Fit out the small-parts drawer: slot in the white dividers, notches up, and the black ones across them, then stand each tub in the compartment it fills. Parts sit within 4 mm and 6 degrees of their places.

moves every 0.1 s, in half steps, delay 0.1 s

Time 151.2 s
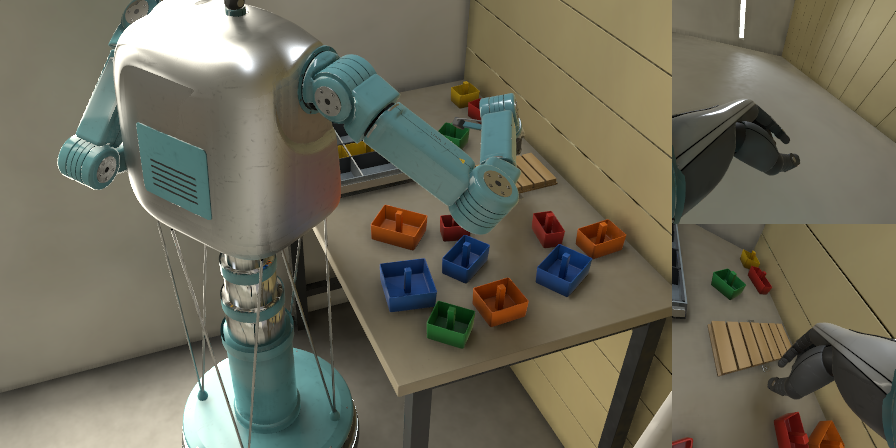C539 R587746602500600501558500581012t515529624i516566626m506544574e555700513 L433704672560510579494599491011t515471624i515435625m506456574e369714572

R589500437500532500500
R589500437500532498500
R588500436498532498500
R588502436498530498500
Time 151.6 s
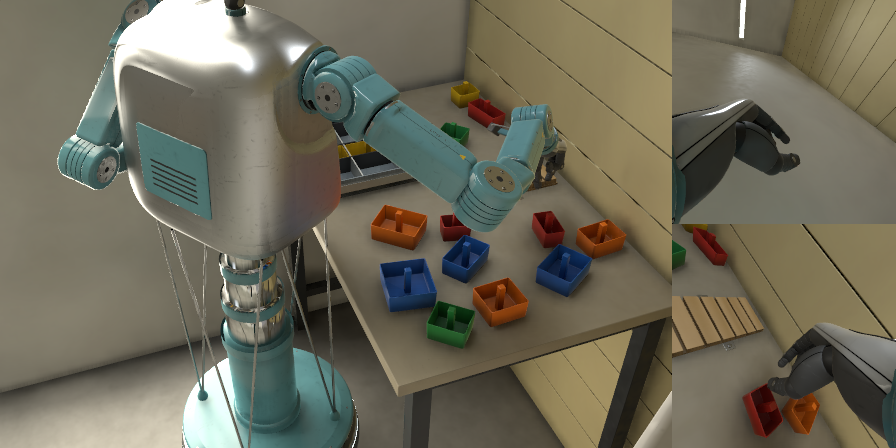C539 R606746588500600501576500566012t515529624i516566626m506544574e555694507 L433704672560510579494599491011t515471624i515435625m506456574e369714572

R587506438500530500500
R587512438500530500500
R580522444500528498500
R565536453500524498500
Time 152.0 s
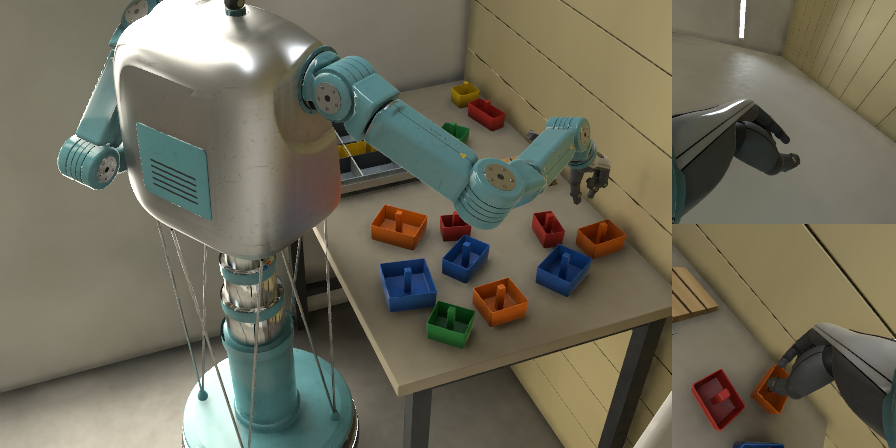C539 R624748575500600500588500547012t515529624i516566626m506544574e556693508 L433704672560510579494599491011t515471624i515435625m506456574e369714572

R544540468500516498500
R521534483498508498500
R507520494
R500508500
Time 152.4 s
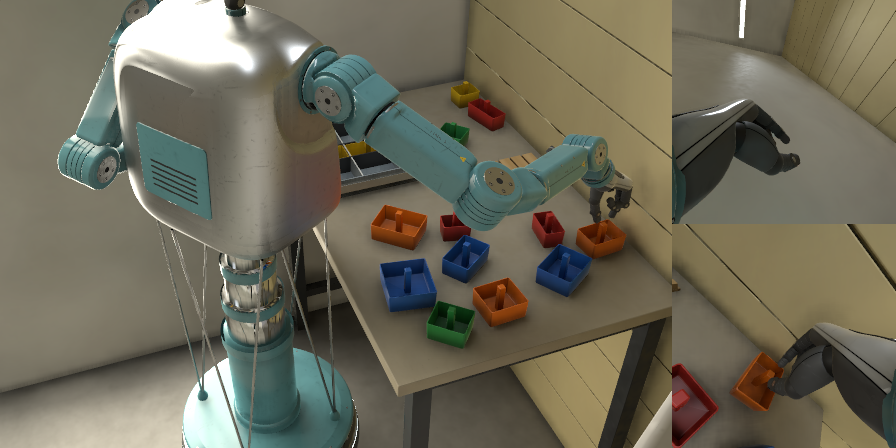C539 R632755569500600500592500538012t515529624i516566626m506544574e556697511 L433704672560510579494599491011t515471624i515435625m506456574e369714572

R500502502500500500500
hold
R500500500
R500508500
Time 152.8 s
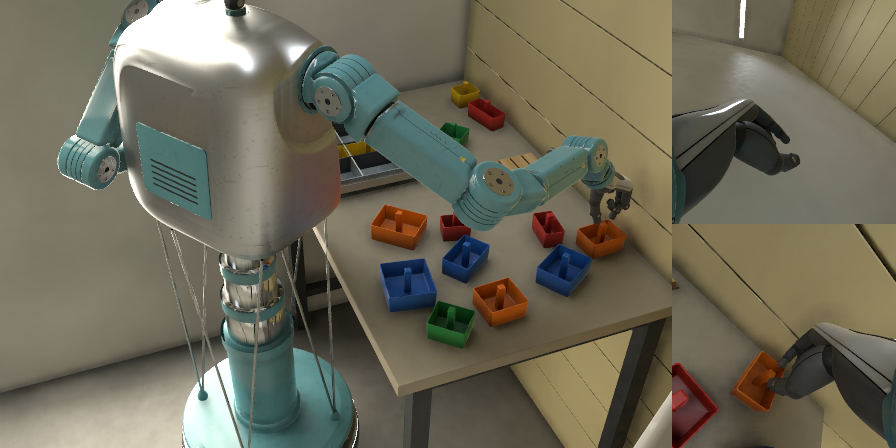C539 R633755569500600500593500538012t515529624i516566626m506544574e556697512 L433704672560510579494599491011t515471624i515435625m506456574e369714572

R503518503
R503526503t500505500i500494500
R502526502
R500524500t499505500i500493500
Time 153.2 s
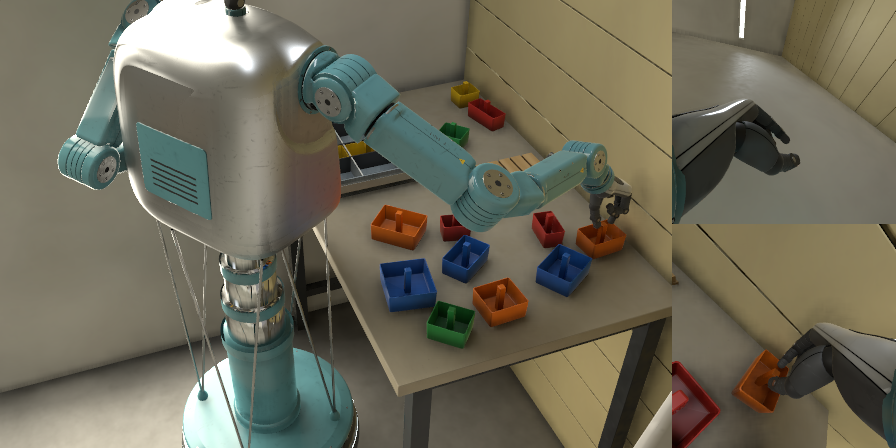C539 R633759569500600500592500538008t515531625i515563626m506544574e556699513 L433704672560510579494599491011t515471624i515435625m506456574e369714572

R500516500t500505500i501493500
R500508500t500505500i501493500
R500504500t501503499i501495498
R500504500t501507497i501492496m500500498
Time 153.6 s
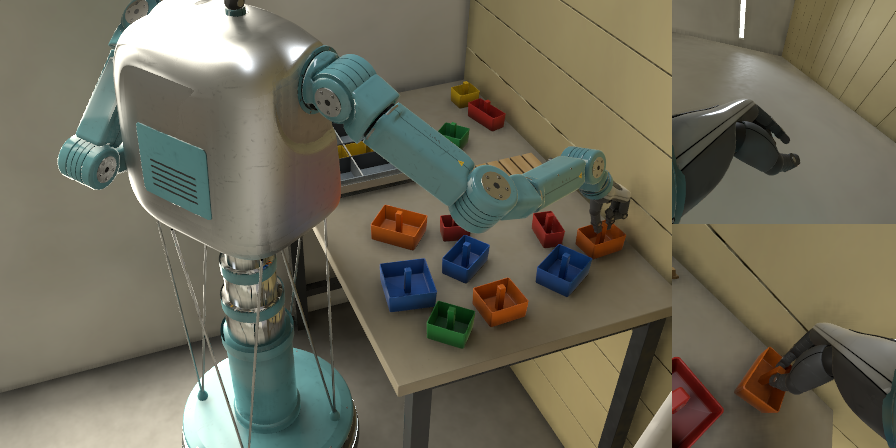C539 R633762569500600500592500538002t515534625i516558627m506544574e555701515 L433704672560510579494599491011t515471624i515435625m506456574e369714572

Rt501511496i502489495m500500497
Rm500500497
Rm500500497
Rm500500497
R498502500m500500497
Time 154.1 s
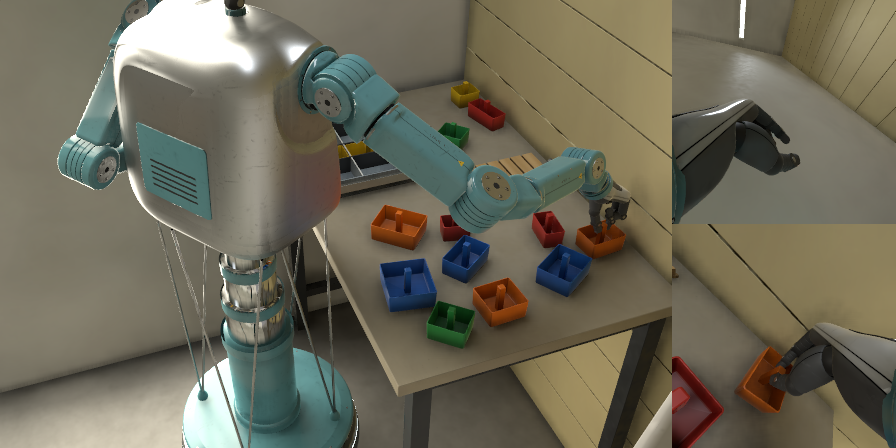C539 R633762569500600500593500538002t515534624i516557626m506544570e555701515 L433704672560510579494599491011t515471624i515435625m506456574e369714572

hold
Rm500500497
hold
Rm500500497
R500500500
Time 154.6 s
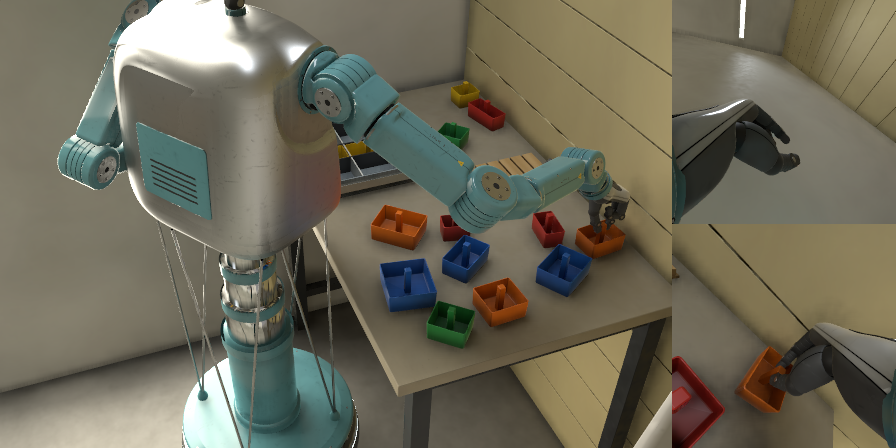C539 R633762569500600500593500538002t515534624i516557626m507544566e555701515 L433704672560510579494599491011t515471624i515435625m506456574e369714572

R500490500m500500497
R500474500
R498446502
R493424506502496500500
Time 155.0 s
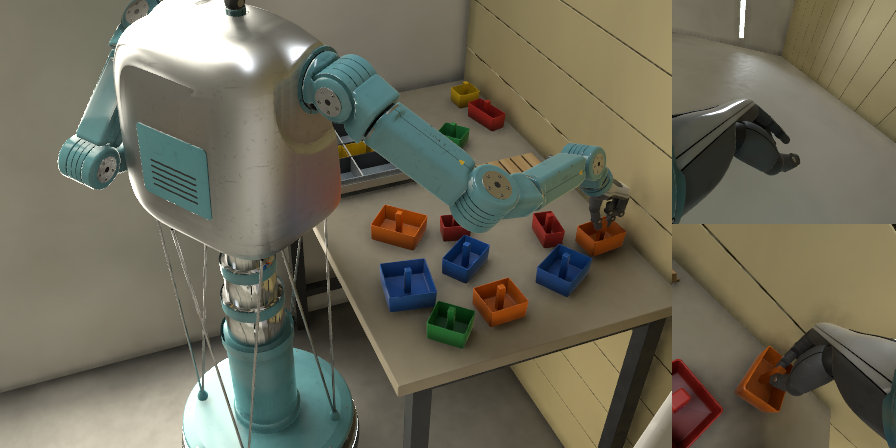C539 R633759569500600500593500538002t515534624i516557626m507544563e555700514 L433704672560510579494599491011t515471624i515435625m506456574e369714572

R476416520502488502500
R457420536502480502500
R437438551504472499500
R425460559506466499500
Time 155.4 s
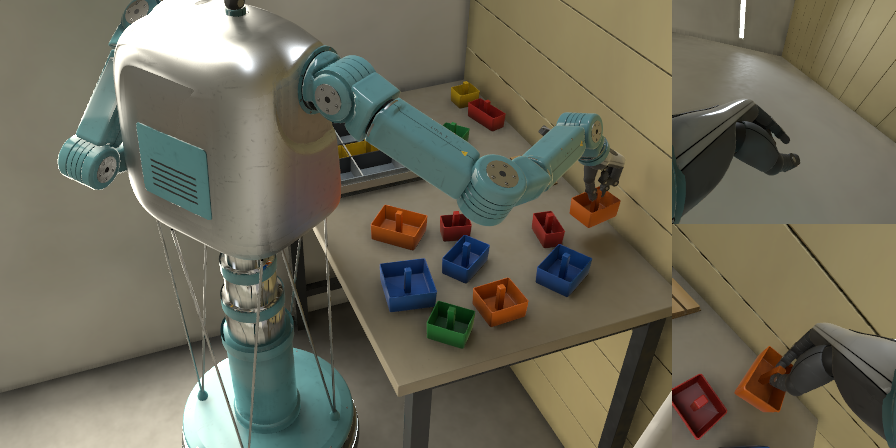C539 R626742575500600501588499547002t515534624i516557626m507544563e557692508 L433704672560510579494599491011t515471624i515435625m506456574e369714572

R418482565506462501500e497490488
R417494568506460501500
R417500568506460501500
R417500568507462503500
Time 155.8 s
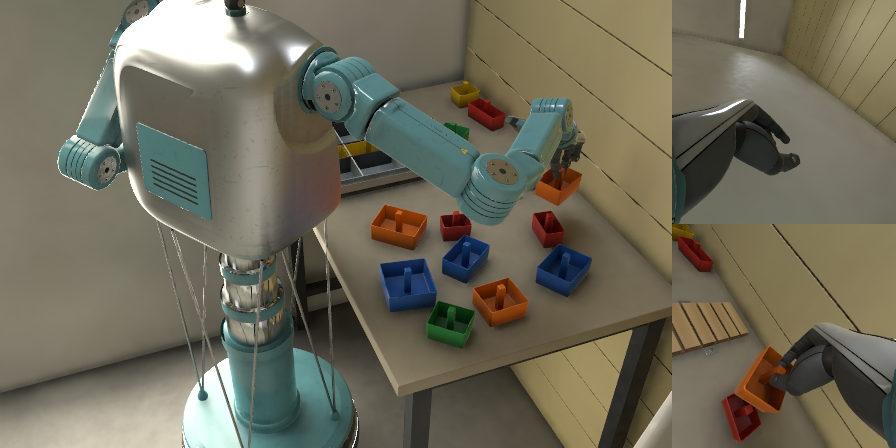C539 R609738589500600505571496570002t515534624i516557626m507544563e556689506 L433704672560510579494599491011t515471624i515435625m506456574e369714572

R417500568505462503500
R417500568505462503500
R417500568507462503500t502510497i501490497m500501500
R417500568507462503500
